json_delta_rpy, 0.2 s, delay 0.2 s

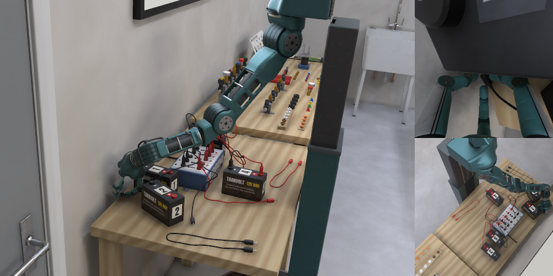R 543 275 26, 36 -2 -93, -65 71 -27, 25, tips 0 -21 153, 18 11 153, -18 10 153. Base. Camera -135 1632 888, 25 -89 -39, -95 -29 6

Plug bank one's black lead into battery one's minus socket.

{}
